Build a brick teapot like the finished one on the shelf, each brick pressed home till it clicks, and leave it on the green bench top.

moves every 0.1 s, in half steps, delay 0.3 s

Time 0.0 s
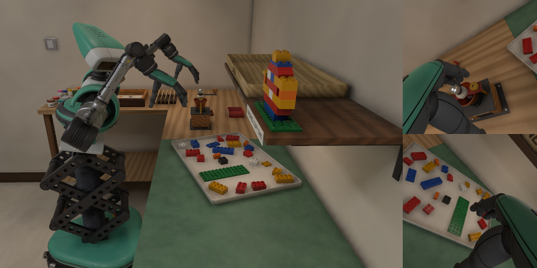C522 R467580520500600501597500523096t515488623i521606624m504606625r487607622l472604602e399597484 L479586632500600500403500477096t515512623i521394624m504394625r487393622l472396602e418563699

hold
B500498499
B501492496
B502484492
B502476487
B503468482
R501502494 B503461478
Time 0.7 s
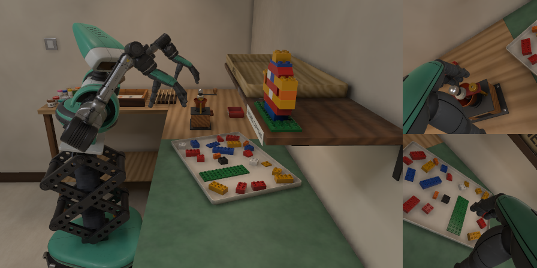C522 R467580519500600501598500522096t515488623i521606624m504606625r487607622l472604602e399597483 L479586630500600499403500477096t515512623i521394624m504394625r487393622l472396602e419563698

B504455475
B504449473
L499498497 B505444470
B505439467
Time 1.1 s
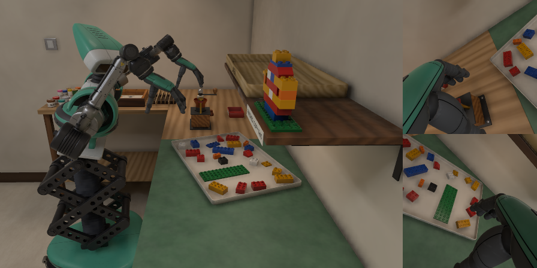C522 R467580500500600501599500517096t515488623i521606624m504606625r487607622l472604602e397597470 L485586610500600499402500482096t515512623i521394624m504394625r487393622l472396602e427563683

B505436465
B505433464
B505432463
B505432463
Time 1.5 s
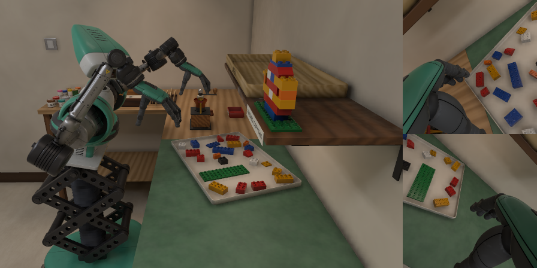C522 R464580468500600501600500508096t515488623i521606624m504606625r487607622l472604602e392597446 L491586576500600499400500491096t515512623i521394624m504394625r487393622l472396602e439563656

B505433463
B505435464
B505437466
B504441468
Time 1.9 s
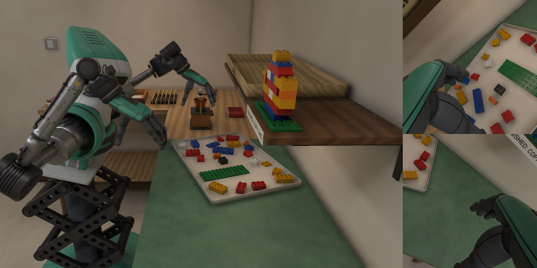C522 R457580431500600501600500498096t515488623i521606624m504606625r487607622l472604602e383597417 L495586536500600500400500501096t515512623i521394624m504394625r487393622l472396602e452563621

B504446470
B504451473
B504457477
B503464481
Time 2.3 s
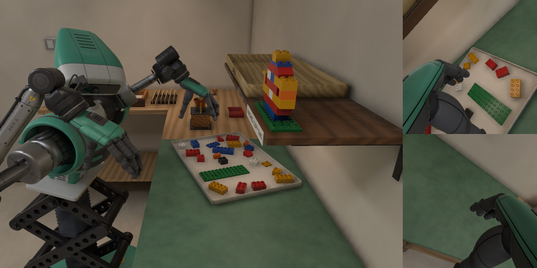C522 R447580398500600501599500488096t515488623i521606624m504606625r487607622l472604602e371597391 L495586499500600500401500511096t515512623i521394624m504394625r487393622l472396602e460563587

B503472484
B502480489
B501488493
hold
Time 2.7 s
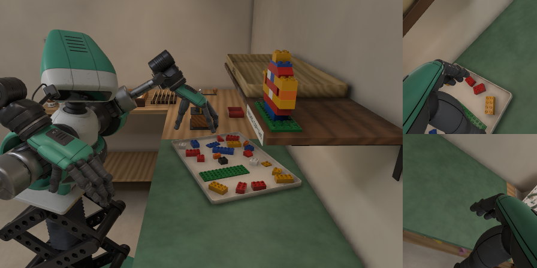C522 R438580376501600501598500482096t515488623i521606624m504606625r487607622l472604602e362597373 L493586474500600500401500517096t515512623i521394624m504394625r487393622l472396602e464563562

hold
hold
hold
hold
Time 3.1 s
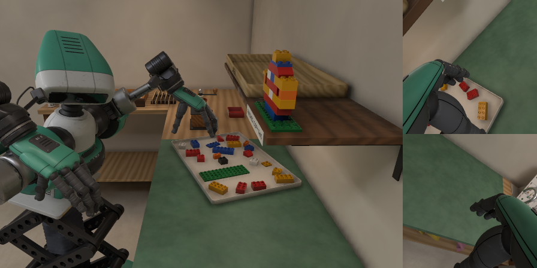C522 R436580371501600501598500480096t515488623i521606624m504606625r487607622l472604602e358597367 L492586468500600500402500519096t515512623i521394624m504394625r487393622l472396602e465563554

hold
R503510499e515518496 L500508500e521538488
R506534501502500505500e533544491 L503526499e542592471
R511550500e542562490 L505544498501500503500e553632456
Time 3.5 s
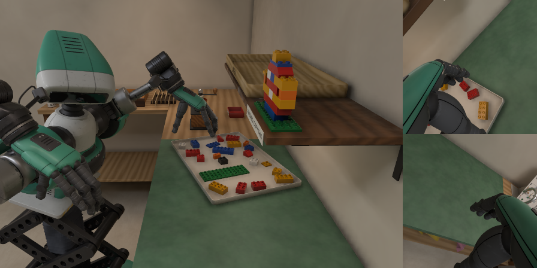C522 R436580372500600501598500481096t515488623i521606624m504606625r487607622l472604602e358597368 L492586468500600500402500519096t515512623i521394624m504394625r487393622l472396602e465563555

R507538499500500500500e536558492 L505542498e545632450
R497510501e535544492 L500520500500500500500e525584463
R489490504498498495500e534528493 L489496504e507530484
R489490506e528516495
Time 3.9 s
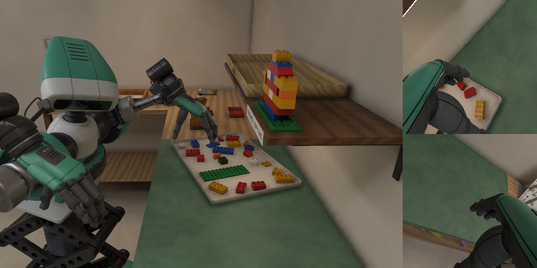C522 R437588372498600502598502480096t515488623i521606624m504606625r487607622l472604602e363604366 L493592468499600500402499519096t515512623i521394624m504394625r487393622l472396602e471579550

Re510504498
hold
R503502499 L505502498500500500500
R500498500501500498500
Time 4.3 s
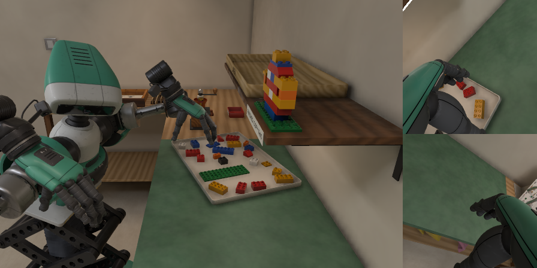C522 R435587372501600501598499481096t515488623i521606624m504606625r487607622l472604602e369611365 L491592469500600499402500519096t515512623i521394624m504394625r487393622l472396602e475589545

R501476498504500491500 L497498501
R507450494509500480500 L497498501
R515418491513500466500
R520396489518500455500
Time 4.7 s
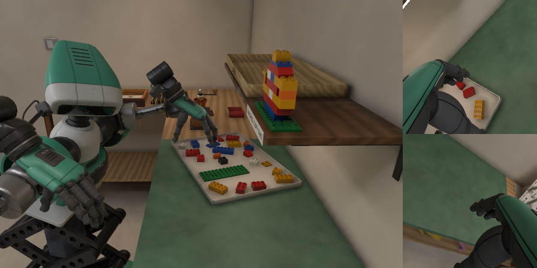C522 R436587372501600501598499481096t515488623i521606624m504606625r487607622l472604602e369611365 L492593468500600500402500519096t515512623i521394624m504394625r487393622l472396602e475589545

R523380488521500450500
R521378488523500449500
R523378488521498448500
R523382488521498448500
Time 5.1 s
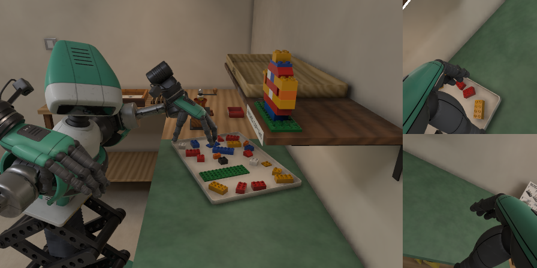C522 R439572371521597510596481480096t515488623i521606624m504606625r487607622l472604602e370606365 L492593468500600500402500519096t515512623i521394624m504394625r487393622l472396602e475589545

R520398489518500455500
R518420490516500465500
R511452496510500478500
R505480498
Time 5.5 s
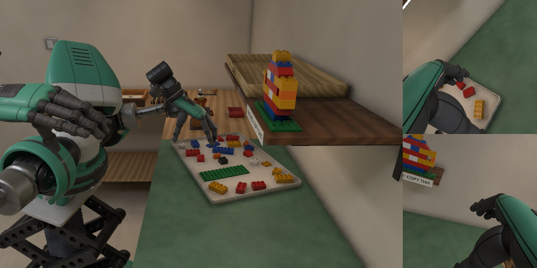C522 R446544369556579526583450475096t515488623i521606624m504606625r487607622l472604602e370599365 L492593468500600500402500519096t515512623i521394624m504394625r487393622l472396602e475589545

hold
hold
hold
hold
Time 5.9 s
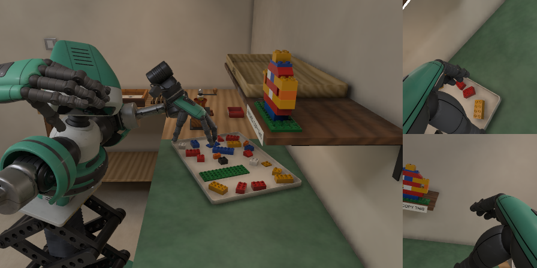C522 R448535368565570530576441472096t515488623i521606624m504606625r487607622l472604602e371597366 L492593468500600500402500519096t515512623i521394624m504394625r487393622l472396602e475589545

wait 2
Li501500500m501500500r500516501l500505503
Li502500500r500544493l502529507
Li502500500m502500500r502562465l506558492
Lr503548448l507559463
Lr502519457l504532454
Lr501503481l500507466
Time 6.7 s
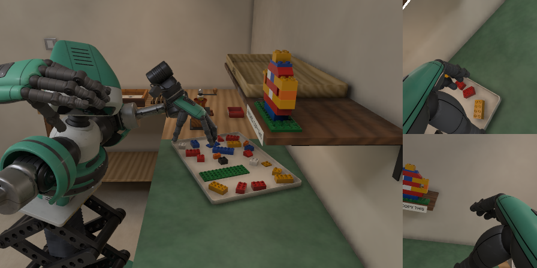C522 R448536368565570530576441472096t515488623i521606624m504606625r487607622l472604602e371597366 L492593468500600500402500519096t515512623i522395624m505394625r487413622l472405607e475589545

Ll500500489
L501500503t500499500i501505501m500502500r500501496l501500495
L506506520500490500500t500493501i501510501m500507500r500500496e499496522
L516514547500478500500t500489501i500514501m500512500e496490547
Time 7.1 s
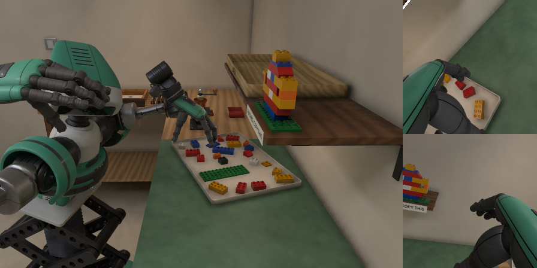C522 R448536368565570530576441472096t515488623i521606624m504606625r487607622l472604602e371597366 L492593468500600500402500519096t515512623i523394624m506394625r490459570l478461564e475589545

L526526578500466500500t500486501i500512500m500512500e492486571
L535538602500456500500t500487500i500511500m500512500e486488588
L542548616500448500500t500488500i500511500m500512500e480492596
L544552621502444501500t500487500i500512500m500512500e474494596
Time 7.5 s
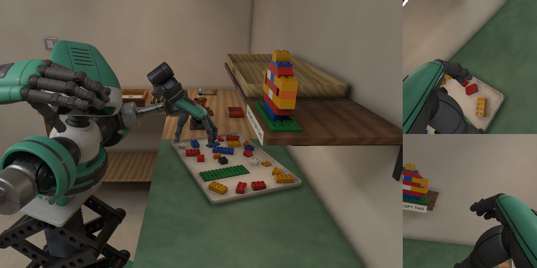C522 R448536368565570530576441472096t515488623i521606624m504606625r487607622l472604602e371597366 L493594471500600499401500515092t515508624i524403626m506398625r490460567l479461560e475588549

L543554623502444501500t500494500i500505500m500511500e468492589
Re500498500 L541552622503446499500t500496500i500504500m500505500e459482585
L541556622503446499500t500497500m500504500e454478576
L544556621502444501500t500497500e452474566
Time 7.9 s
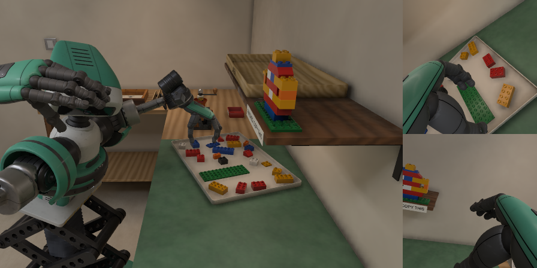C522 R448536368565570530576441472096t515488623i521606624m504606625r487607622l472604602e371597366 L501604494500600499402500478057t515490624i524420626m506416625r490460567l479461559e471587568

L544558621500444500500t500499500i500502500e453474555
L544558621500446500500t500491499i500505499m500505499r500500498l500499499e461488546
L541560622502446501500t500499500i500501500m500501500r500500499l500499500e476512538
L542562620502446501500i500499500m500499500l500500501e488532532
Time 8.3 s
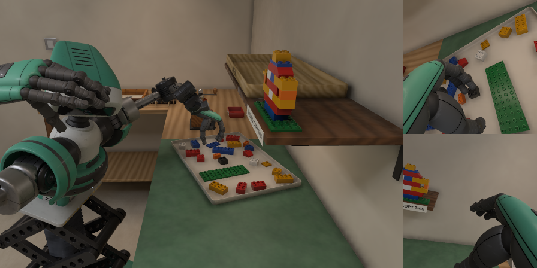C522 R448536368565570530576441472096t515488623i521606624m504606625r487607622l472604602e371597366 L509615519500600500418500443046t515485624i524423626m506423625r490460567l479461559e462583584

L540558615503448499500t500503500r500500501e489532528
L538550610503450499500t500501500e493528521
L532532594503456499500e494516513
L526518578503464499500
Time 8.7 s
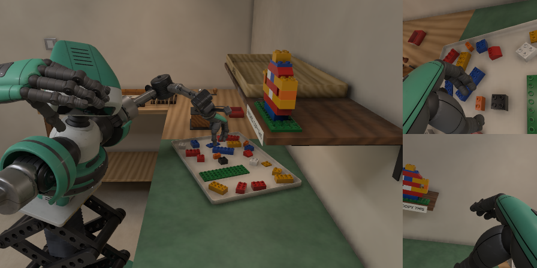C522 R448536368565570530576441472096t515488623i521606624m504606625r487607622l472604602e371597366 L518627544500600499445499416041t515482624i524425625m506425625r490460566l479461559e456584592

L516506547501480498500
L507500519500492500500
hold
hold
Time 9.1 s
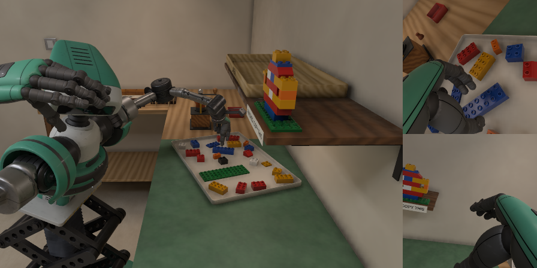C522 R448536368565570530576441472096t515488623i521606624m504606625r487607622l472604602e371597366 L524635564500600500474500403044t515483624i524424625m506424625r490460566l479461560e454588595

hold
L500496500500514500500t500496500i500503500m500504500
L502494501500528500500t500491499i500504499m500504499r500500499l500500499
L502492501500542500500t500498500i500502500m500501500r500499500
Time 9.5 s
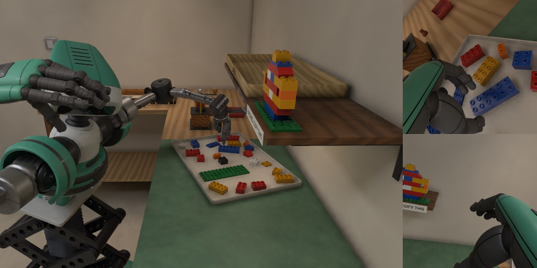C522 R448536368565570530576441472096t515488623i521606624m504606625r487607622l472604602e371597366 L525635566500600500478500403044t515483624i524424625m506424625r490460566l479461560e454589596

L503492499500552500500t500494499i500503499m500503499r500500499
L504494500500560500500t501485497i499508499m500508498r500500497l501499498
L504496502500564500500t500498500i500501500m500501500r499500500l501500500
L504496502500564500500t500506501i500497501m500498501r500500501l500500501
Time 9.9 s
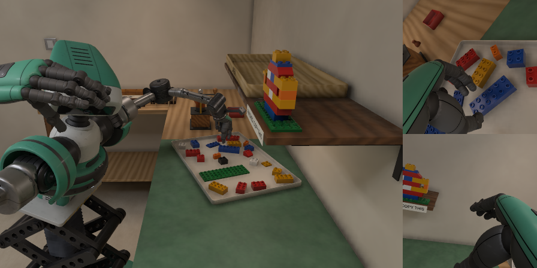C522 R448536368565570530576441472096t515488623i521606624m504606625r487607622l472604602e371597366 L525634566500600500461500408035t515477624i524428625m506427625r490460566l478461559e452590599

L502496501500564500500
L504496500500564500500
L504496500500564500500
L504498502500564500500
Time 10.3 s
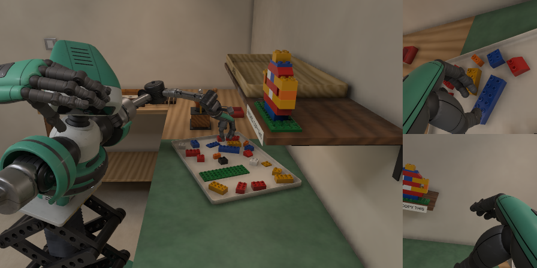C522 R448536368565570530576441472096t515488623i521606624m504606625r487607622l472604602e371597366 L526633566500600501426500433028t515473623i523430625m506429624r490460565l479461559e444594605

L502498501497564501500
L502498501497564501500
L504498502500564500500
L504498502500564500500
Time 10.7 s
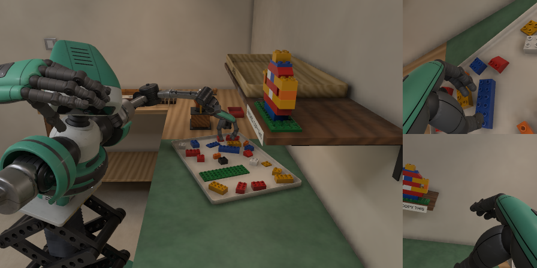C522 R448536368565570530576441472096t515488623i521606624m504606625r487607622l472604602e371597366 L527633566500600501404500471036t515478624i523427625m506428625r490460566l478461560e437598611

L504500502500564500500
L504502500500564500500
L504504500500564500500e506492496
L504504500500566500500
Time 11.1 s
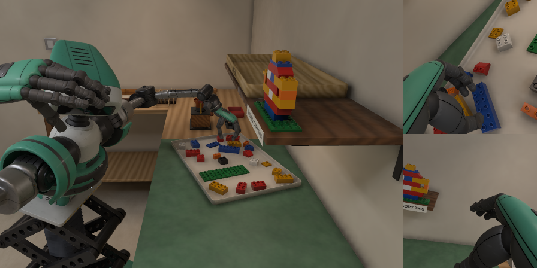C522 R448536368565570530576441472096t515488623i521606624m504606625r487607622l472604602e371597366 L528633566500600501401500516036t515478624i523427625m506428625r490460566l478461560e433601613

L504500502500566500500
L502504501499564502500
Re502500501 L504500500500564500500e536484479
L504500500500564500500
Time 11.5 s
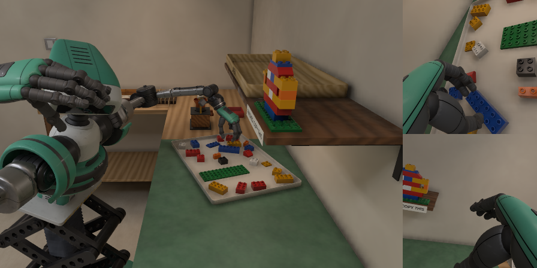C522 R448535368565570530576441472096t515488623i521606624m504606625r487607622l472604602e370596366 L529633566500600501418500557036t515478624i523427625m506428625r490460566l478461560e434600612

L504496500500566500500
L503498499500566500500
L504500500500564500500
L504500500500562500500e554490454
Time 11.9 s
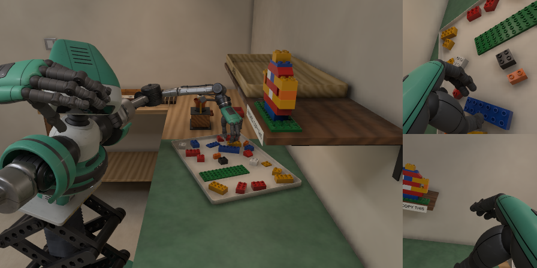C522 R448536368565570530576441472096t515488623i521606624m504606625r487607622l472604602e370597365 L530633566500600501451500587036t515478624i523427625m506428625r490460566l478461560e441597608

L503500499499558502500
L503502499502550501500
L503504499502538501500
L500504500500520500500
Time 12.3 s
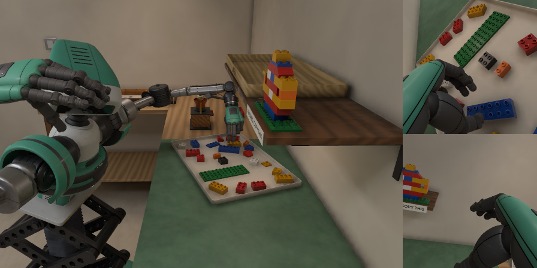C522 R448536368565570530576441472096t515488623i521606624m504606625r487607622l472604602e370597365 L530633566501600500489500599036t515478624i523427625m506428625r490460566l478461560e452596600

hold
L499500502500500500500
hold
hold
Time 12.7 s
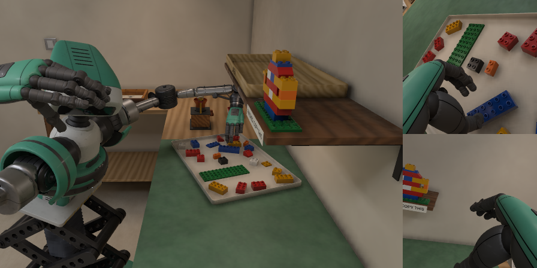C522 R448536368565570530576441472096t515488623i521606624m504606625r487607622l472604602e371597366 L531634566500600500522500598036t515478624i523427625m506428625r490460566l478461560e459595593

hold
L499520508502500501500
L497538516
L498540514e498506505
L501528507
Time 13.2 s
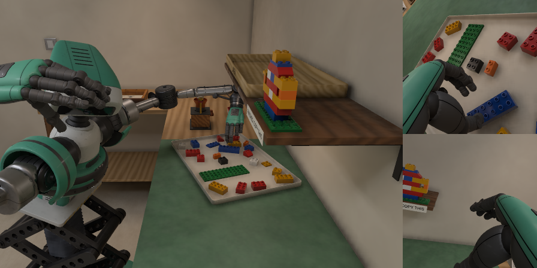C522 R448536368565570530576441472096t515488623i521606624m504606625r487607622l472604602e371597366 L531634566500600500522500598036t515478624i523427625m506428625r490460566l478461560e459595593

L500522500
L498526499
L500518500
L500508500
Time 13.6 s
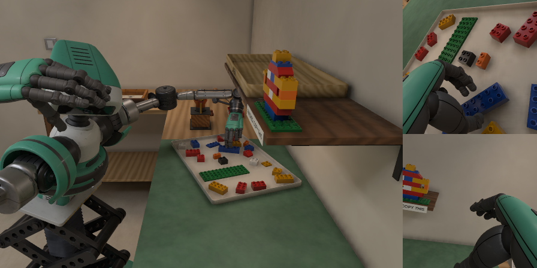C522 R448536368565570530576441472096t515488623i521606624m504606625r487607622l472604602e370597366 L531641568500600501522499598036t515478624i523427625m506428625r490460566l478461560e458597594

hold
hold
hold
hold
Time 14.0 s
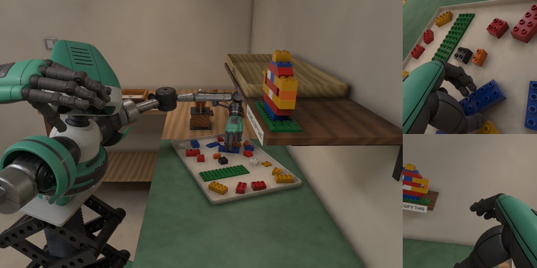C522 R448536368565570530576441472096t515488623i521606624m504606625r487607622l472604602e370597365 L531644568500600501522499598036t515478624i523427625m506428625r490460566l478461560e458598594

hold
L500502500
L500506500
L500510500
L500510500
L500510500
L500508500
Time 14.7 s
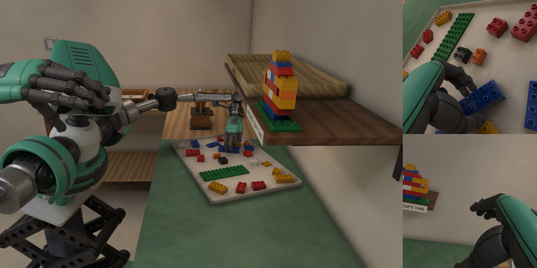C522 R448536368565570530576441472096t515488623i521606624m504606625r487607622l472604602e370597366 L531645568500600501522499598036t515478624i523427625m506428625r490460566l478461560e458598594

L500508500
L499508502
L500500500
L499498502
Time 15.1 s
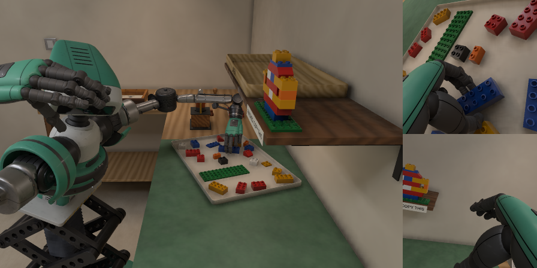C522 R448536368565570530576441472096t515488623i521606624m504606625r487607622l472604602e370597366 L531647568500600501522499598036t515478624i523427625m506428625r490460566l478461560e458599594

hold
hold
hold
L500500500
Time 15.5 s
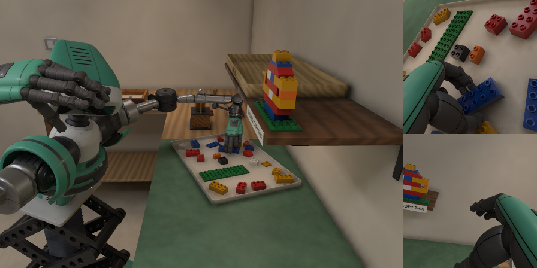C522 R448536368565570530576441472096t515488623i521606624m504606625r487607622l472604602e370597365 L531647568500600501522499598036t515478624i523427625m506428625r490460566l478461560e458599594

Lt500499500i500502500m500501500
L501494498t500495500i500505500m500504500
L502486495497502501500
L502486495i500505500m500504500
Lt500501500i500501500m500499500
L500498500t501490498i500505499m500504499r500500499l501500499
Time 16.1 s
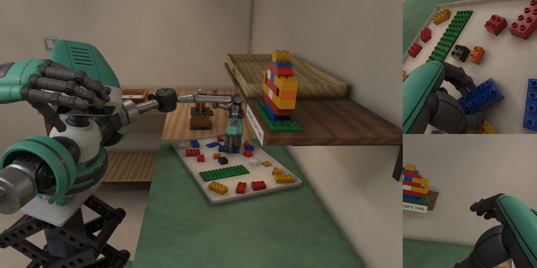C522 R448536368565570530576441472096t515488623i521606624m504606625r487607622l472604602e370597366 L531647568500600501522499598031t515476624i523430625m506430625r490460566l478461560e458599594

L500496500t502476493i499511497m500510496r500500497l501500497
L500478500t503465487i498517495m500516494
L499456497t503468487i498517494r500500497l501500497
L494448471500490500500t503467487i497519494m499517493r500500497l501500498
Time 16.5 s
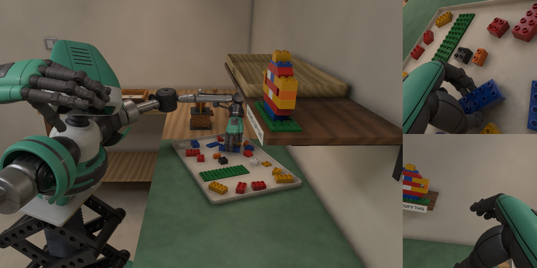C522 R448536368565570530576441472096t515488623i521606624m504606625r487607622l472604602e370597365 L531645567500600500522501597028t515475624i524432626m506431625r490460565l479461559e459599593

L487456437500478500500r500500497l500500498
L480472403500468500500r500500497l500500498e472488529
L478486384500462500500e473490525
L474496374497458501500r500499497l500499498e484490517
